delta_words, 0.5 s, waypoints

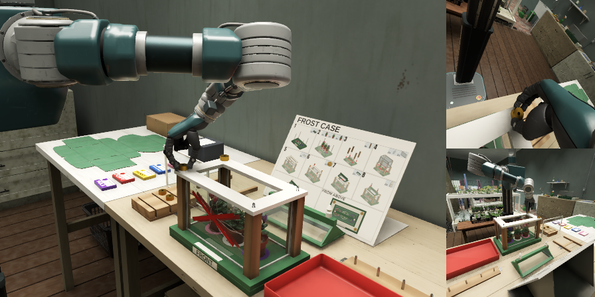R -99 350 961, 1 100 0, -99 1 13, 18, tips 16 30 124, 24 63 125, 6 64 125, -10 40 63, -21 39 57. Base. Camera 565, 0 30 95, 100 -1 0

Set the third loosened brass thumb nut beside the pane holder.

R left 1 up 1 away 1 ccw 66 close 15t500514496i499493498m500493498r500501495l500501496 B500500500
